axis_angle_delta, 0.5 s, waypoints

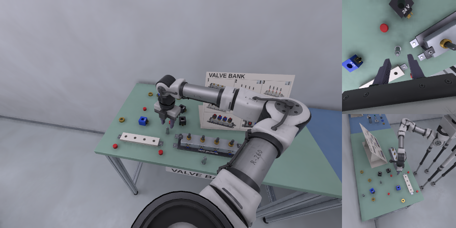R 678 115 86, 0 0 -100, -34 -94 0, 40. Base. Camera 249 15 613, 68 13 -72, 19 -98 0

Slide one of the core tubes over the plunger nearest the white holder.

position: 0.7 0.2 -5.6; rotation: 0.61 -0.43 0.67 0.1
base: 0.0 0.0 0.0
